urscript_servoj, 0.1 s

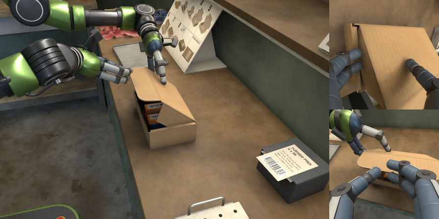R joints -22 -17 117 50 -52 56, 495 6 191, 82 27 -50, 31 -95 -1, 9, tips 0 -14 145, 12 13 146, -12 13 146. L joints 4 24 59 76 -91 80, 613 72 106, 5 -59 -81, -1 -81 59, 71, tips 0 44 146, 12 -44 147, -12 -43 146. Torso joints 757. Base. Camera 436 -661 554, 20 78 -60, 97 -25 0
servoj([-0.3765, -0.2880, 2.0380, 0.8783, -0.8999, 0.9721]) # right
rq_move(236) # right
set_thumb([0.000, -0.014, 0.145]) # right
set_index([0.012, 0.013, 0.146]) # right
set_middle([-0.012, 0.013, 0.146]) # right
servoj([0.0772, 0.4237, 1.0251, 1.3256, -1.5830, 1.3893]) # left
rq_move(112) # left
set_thumb([0.000, 0.044, 0.146]) # left
set_index([0.012, -0.044, 0.147]) # left
set_middle([-0.012, -0.043, 0.146]) # left
set_torso([0.757])
set_base([0.000, 0.000, 0.0000])

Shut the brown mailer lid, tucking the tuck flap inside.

servoj([-0.3892, -0.2391, 2.0374, 0.8897, -0.9018, 1.2113]) # right
servoj([0.0805, 0.4294, 0.9821, 1.3245, -1.5821, 1.3536]) # left
rq_move(76) # left
set_thumb([0.000, 0.042, 0.146]) # left
set_index([0.012, -0.053, 0.147]) # left
set_middle([-0.012, -0.074, 0.143]) # left
set_torso([0.756])
set_base([0.000, 0.000, 0.0002])
